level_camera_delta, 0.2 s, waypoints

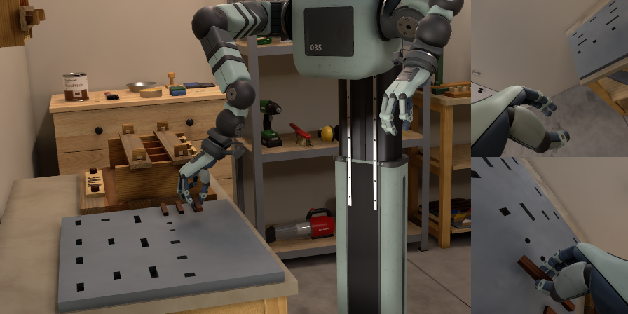R -118 473 1575, 0 100 0, -97 0 -23, 7, tips 12 29 104, 20 49 105, 5 49 105, -9 34 50. L 306 271 1336, 0 100 0, 74 0 67, 35, tips 13 -16 104, 20 -63 105, 5 -63 105, -8 -34 55. Base. Camera 540, -1 23 97, 100 5 0

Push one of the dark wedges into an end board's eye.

R500498501500500500493t502514495i498492497m500494497r500501498 L500500500500500500499t500500500i500500500m500501500r500500500 B500500500
